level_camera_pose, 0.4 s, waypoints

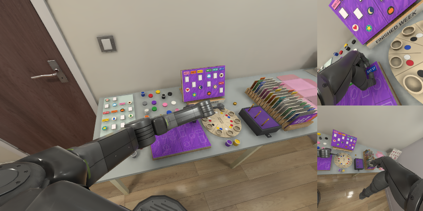R 425 60 152, 0 100 0, 34 0 94, 96, tips 15 -12 123, 21 106 124, 4 106 125, -13 107 122, -28 104 102. L 194 623 484, 0 100 -2, 21 -2 -98, 10, tips 18 -29 107, 17 -65 108, 7 -43 73, -10 -41 65, -21 -39 59. Base. Head 20 46. Camera 643, -1 73 69, 100 1 0
R606515288500600500534500594096t500500500i500500500m500500500r500500500l500500500 L548656371500600498521498402010t500500500i500500500m500500500r500500500l500500500 B500500500 E500500

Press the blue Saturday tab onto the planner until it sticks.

L549655371500600498521498402010i500501500m500500501r500500501l501500500
